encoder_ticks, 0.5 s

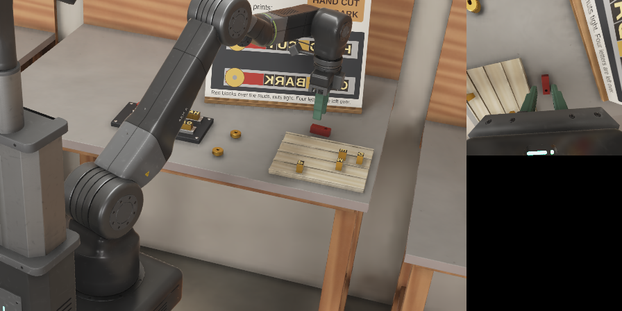R joints 10 55 42 0 83 -105, 717 -179 912, 0 0 -100, 100 9 0, 29. Torso joints 368. Camera -921 -749 1800, 77 38 -52, 48 -88 7
2159,2678,2528,2050,2987,851,29,368

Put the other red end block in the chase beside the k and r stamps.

2166,2697,2527,2049,2967,844,29,368
